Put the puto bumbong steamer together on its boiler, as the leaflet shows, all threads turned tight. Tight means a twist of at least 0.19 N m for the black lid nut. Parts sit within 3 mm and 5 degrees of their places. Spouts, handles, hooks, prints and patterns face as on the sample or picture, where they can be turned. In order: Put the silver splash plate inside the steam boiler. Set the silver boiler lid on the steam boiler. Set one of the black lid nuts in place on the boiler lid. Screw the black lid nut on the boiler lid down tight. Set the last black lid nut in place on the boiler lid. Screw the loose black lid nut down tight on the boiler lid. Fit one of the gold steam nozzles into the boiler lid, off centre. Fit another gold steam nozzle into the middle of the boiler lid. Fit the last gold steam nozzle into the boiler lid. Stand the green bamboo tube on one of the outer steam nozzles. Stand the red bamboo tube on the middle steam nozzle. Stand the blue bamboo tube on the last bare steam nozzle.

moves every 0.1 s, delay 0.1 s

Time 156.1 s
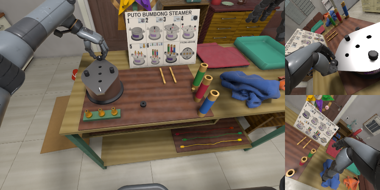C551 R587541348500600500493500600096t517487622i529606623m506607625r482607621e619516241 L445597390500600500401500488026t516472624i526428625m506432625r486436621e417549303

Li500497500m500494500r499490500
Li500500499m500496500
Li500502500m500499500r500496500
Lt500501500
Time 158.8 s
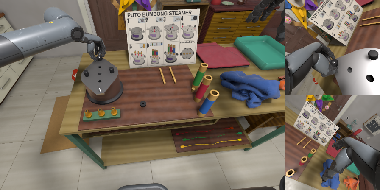C551 R587542348499600500493500600096t517487622i529606623m506607625r482607621e619516240 L445597389500600500453500412026t517474623i526429624m506433625r486437621e394544287

Lt500497500r501506500
Lt500497500r501506499
Lt500497501r501506499
Lt500497501m500501500r500506500
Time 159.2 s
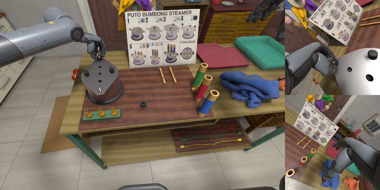C551 R587541348500600500493500600096t517487622i529606623m506607625r482607621e619516241 L445597389500600500453500412024t517471624i526428625m506431625r487445621e394544287

Lt500498500
Lt501489496i499508498m500504498r499490500
Lt502479492i499514497m500508497
Lt503473488i499517495m500510496
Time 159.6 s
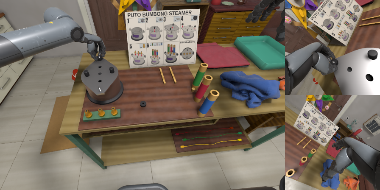C551 R587541348500600500493500600096t517487622i529606623m506607625r482607621e619516241 L445597389500600500453500412020t517468623i526430625m506432624r486440621e394544287

Lt504474489m500509497
Lt504475490
hold
Lr500501500
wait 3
L500498500
hold
hold
L500498500500507500500
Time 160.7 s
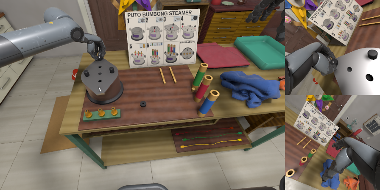C551 R587541348500600500493500600096t517487622i529606623m506607625r482607621e619516240 L445597389500600500453500412019t516467623i526430624m506433624r486437621e394544287

L500498500500514500500
L500498500500517500500
L500498500500518500500
L500498500500518500500
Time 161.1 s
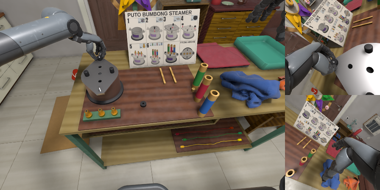C551 R587541348500600500493500600096t517487622i529606623m506607625r482607621e619516240 L445597389500600500434500425019t517467623i526430624m506433624r486437621e396546289

L500498500500516500500
L500498500500510500500t504473489i499518495m500509497
Lt504470487i498520494m500510497
L501498499t504466484i498522493m500510496
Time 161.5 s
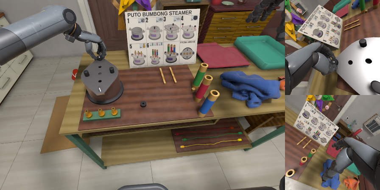C551 R587541348500600500493500600096t517487622i529606623m506607625r482607621e619516240 L445597390500600500423500436019t518467623i526430625m506434624r486437621e398547291

Lt504465483i498523492m500511496
L501498499500501500500
L500498500500508500500e506499506
L500498500500514500500
L501498500500511500500
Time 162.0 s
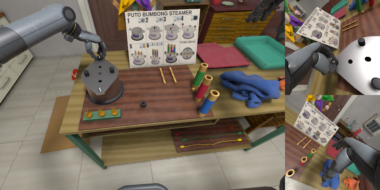C551 R587541348500600500493500600096t517487622i529606623m506607625r482607621e619516240 L444597390500600500417500444018t518467623i526430624m506434624r486437621e400547293

hold
hold
hold
L501498500500508501500
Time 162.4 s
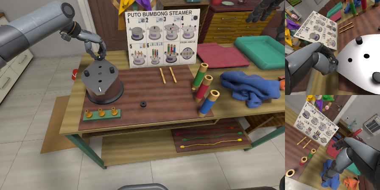C551 R587541348500600500493500600096t517487622i529606623m506607625r482607621e619516240 L445597390500600500415500447018t518467623i526430624m506434624r486437621e401548294

L500498500500515500500
L501498499500511500500
L501498499
L501498499500501500500
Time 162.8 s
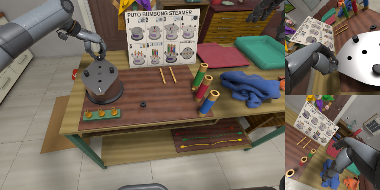C551 R587541348500600500493500600096t517487622i529606623m506607625r482607621e619516240 L444597390500600500409500459018t518467623i526430625m506434624r486438621e405548296

hold
hold
L501498499500509500500
L501498499500515500500
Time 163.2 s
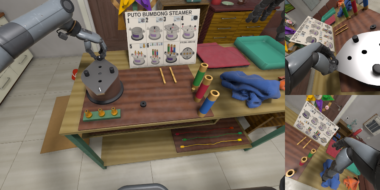C551 R587541348500600500493500600096t517487622i529606623m506607625r482607621e619516240 L444597390500600500407500463018t518466623i526430625m506434624r486438621e406549297

L501499499500511500500
hold
hold
hold
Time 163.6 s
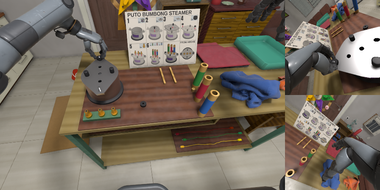C551 R587541348500600500493500600096t517487622i529606623m506607625r482607621e619516240 L444597390500600500404500471018t518467623i526430625m506435624r486438621e409549299

L501498499500507500500
L501498499500512500500t502466483i498524492
L501499498500509499500
L501499498
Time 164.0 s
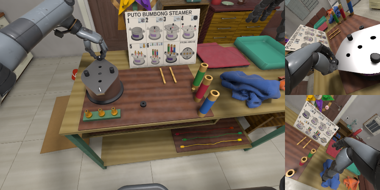C551 R587542348500600500493500600096t517487622i529606623m506607625r482607621e619516240 L444597391500600500402500481018t518466623i526429625m506435624r486438621e414549301

hold
hold
L501499499500507500500
L501499499500512500500
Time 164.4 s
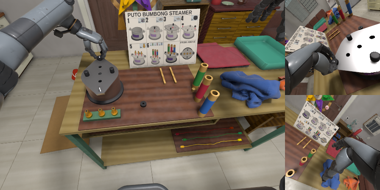C551 R587541348500600500493500600096t517487622i529606623m506607625r482607621e619516240 L445597391500600501401500485018t518466623i526429625m506435624r486438621e416549303

L501499498499509500500
Lt502467484i498525491
hold
hold
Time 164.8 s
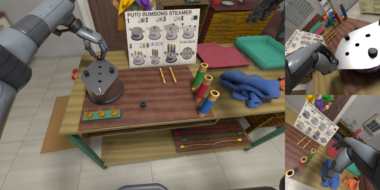C551 R587541348500600500493500600096t517487622i529606623m506607625r482607621e619516240 L444597391500600500400500492018t518466623i526429625m506435624r486438621e421548305

Lt500483494i499513497m500505498
Lt500501500i500501500m500501500
Li500499500m500499500r500499500
L500499498500501500500t500501500i500498500m500498500r500498500
L500500498t500500499i500498500m500498500r500497500
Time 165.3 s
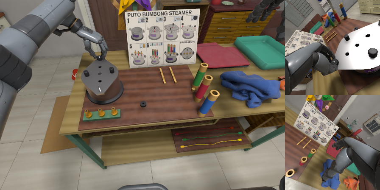C551 R587541348500600500493500600096t517487622i529606623m506607625r482607621e619516240 L445596391500600500400500492022t518469623i526427625m506434625r486437621e421548305

Lt500501500i500497500m500497500r500496500
Lt499510500i501494500m500493500r499491500
Lt499512500i500497499m500492499
Lt499509501i500500499m500496500
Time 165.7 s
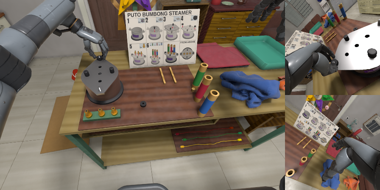C551 R587541348500600500493500600096t517487622i529606623m506607625r482607621e619516241 L445596391500600500400500493033t518475623i526423625m506428625r485430621e421548305

Lt500503500i500503500m500499500r500498500
Li500504500m500501500
Lt500499500
Lm500501500
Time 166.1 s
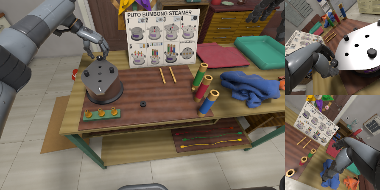C551 R587541348500600500493500600096t517487622i529606623m506607625r482607621e619516241 L445597391500600500400500493038t517481623i526426624m506425624r485426621e421548305

hold
hold
L500492500
L500484499
L503472497
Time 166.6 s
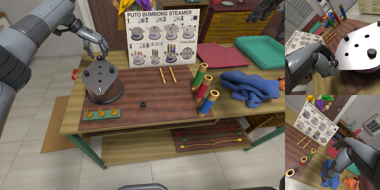C551 R587541348500600500493500600096t517487622i529606623m506607625r482607621e619516240 L445594391500600500400500493037t517480624i526427624m506426625r485426621e421547305

L508465492500501500500i500499500r500499500e489484495
L518470483500503500500
L529481473500504500500t500501500m500499500r500499500
L535496467500505500500
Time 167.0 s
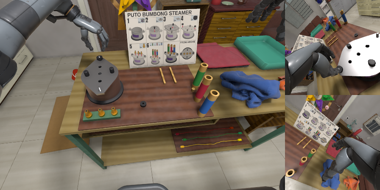C551 R587541348499600500493500600096t517487622i529606623m506607625r482607621e619516241 L450582385500600500400500496038t517480624i526426624m506426625r485426621e412542301

L536506465500505500500t500502500i500499500m500498500r500499500
L537511465500505500500t500501500m500499500e482504490
Re500500500 L538511465500505500500t500501500i500499500m500499500r500499500e487502491
L538511465500505499500r500499500e491502494
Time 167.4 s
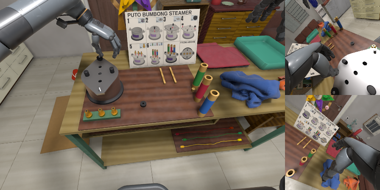C551 R587542348500600500493500600096t517487622i529606623m506607625r482607621e619516240 L467585370499600501400499503040t517482624i526425624m506425625r485425621e404544295

L537512465499506499500t500501500i500499500m500499500r500499500
L537510466499506499500r500499500
L537512466500505500500t500502500i500498500m500499500r500499500
L535517467500505500500r500499500
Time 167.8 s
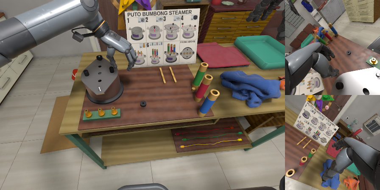C551 R587541348500600500493500600096t517487622i529606623m506607625r482607621e619516241 L483588355500600500401500511042t517482624i526424624m506424625r485424621e402545295

L533524470500505500500m500499500r500499500
L528533475500504500500e504512503
L522539480500503499500e503513502
L514542487
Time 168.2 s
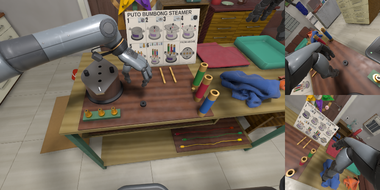C551 R587542348499600500493500600096t517487622i529606623m506607625r482607621e619516240 L497601343499600500402499518044t517484624i526423624m506423625r485423621e404551296

L507541493
L503532497
L501521499
L500510500
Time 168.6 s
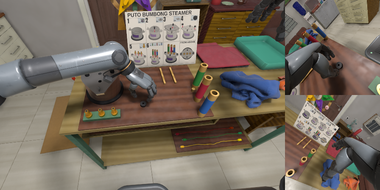C551 R587542348500600500493500600096t517487622i529606623m506607625r482607621e619516240 L500617340500600500402500519045t517484624i526423624m506423625r485423621e405557296

hold
hold
hold
hold
L501507499
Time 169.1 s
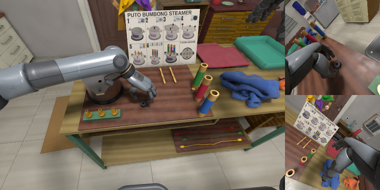C551 R587542348500600500493500600096t517487622i529606623m506607625r482607621e619516241 L500618340500600500402500519045t517484624i526423624m506423625r485423621e405558296

L501514499t500498500i500502500m500502500r500502500
L501518499t500495500m500501500
L500516500t500499500m500501500r500501500
L500509500m500501500e502502501
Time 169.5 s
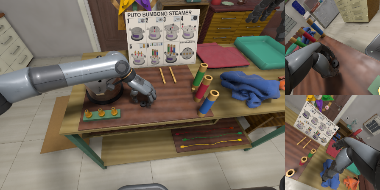C551 R587542348500600500493500600096t517487622i529606623m506607625r482607621e619516240 L500625340500600500402500519040t517481624i526424624m506424625r485424621e406561296

Lt500501500e501498501
hold
Lt500497500i500502500m500503500r500503500
Lt500495500i500504500m500505500r500505500
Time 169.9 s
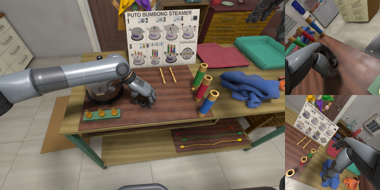C551 R587542348500600500493500600096t517487622i529606623m506607625r482607621e619516241 L500625340500600500402500519040t517481624i526425624m506425625r485425621e406561296

Lm500505500
Lt500496500i500504500m500505500r500505500
Lt500496500i500504500m500505500r500505500
Lt500496500i500504500m500505500r500505500
